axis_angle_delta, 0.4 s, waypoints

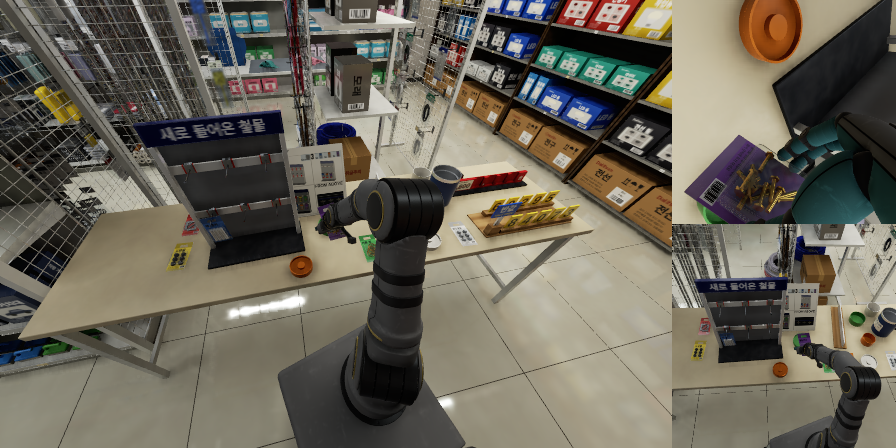R 520 -133 139, 41 -62 -66, 45 77 -45, 55, tips 12 9 105, 18 78 107, 3 76 105. Base. Camera 11 121 764, 61 -32 -73, -46 -89 0

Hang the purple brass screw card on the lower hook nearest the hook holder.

position: 4.6 5.6 -2.6; rotation: 0.17 -0.84 0.51 19.6; gripper: 4.1; thumb: -0.1 1.1 -0.1; index: 0.0 -0.2 0.0; middle: 0.1 -0.9 -0.1
base: 0.0 0.0 0.0
